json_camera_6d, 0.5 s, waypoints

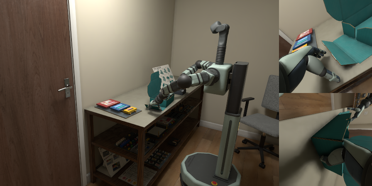R 289 52 1970, -42 69 59, -53 34 -77, 6, tips 13 32 103, 17 50 103, 4 52 103, -10 50 101. L 134 132 1614, 18 78 60, 88 15 -46, 81, tips 13 9 104, 18 -85 105, 4 -87 105, -10 -88 102. Base. Camera 1413, 2 -96 -29
{"right": {"position": [0.289, 0.052, 1.970], "rotation": [0.733, 0.641, -0.227, -0.535, 0.338, -0.775], "gripper": 0.006, "thumb": [0.013, 0.032, 0.103], "index": [0.017, 0.050, 0.103], "middle": [0.004, 0.052, 0.103], "ring": [-0.010, 0.050, 0.101]}, "left": {"position": [0.134, 0.132, 1.614], "rotation": [0.446, -0.610, 0.654, 0.877, 0.152, -0.456], "gripper": 0.081, "thumb": [0.013, 0.009, 0.104], "index": [0.018, -0.085, 0.105], "middle": [0.004, -0.087, 0.105], "ring": [-0.010, -0.088, 0.102]}, "base": [0.000, 0.000, 0.000]}

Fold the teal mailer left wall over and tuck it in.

{"right": {"position": [0.292, 0.059, 1.974], "rotation": [0.730, 0.647, -0.220, -0.537, 0.344, -0.770], "gripper": 0.000, "thumb": [0.016, 0.046, 0.098], "index": [0.017, 0.043, 0.101], "middle": [0.004, 0.052, 0.103], "ring": [-0.010, 0.048, 0.100]}, "left": {"position": [0.170, 0.128, 1.670], "rotation": [0.405, -0.694, 0.595, 0.894, 0.163, -0.418], "gripper": 0.081, "thumb": [0.013, 0.009, 0.104], "index": [0.018, -0.088, 0.104], "middle": [0.004, -0.087, 0.105], "ring": [-0.010, -0.088, 0.102]}, "base": [0.000, 0.000, -0.001]}
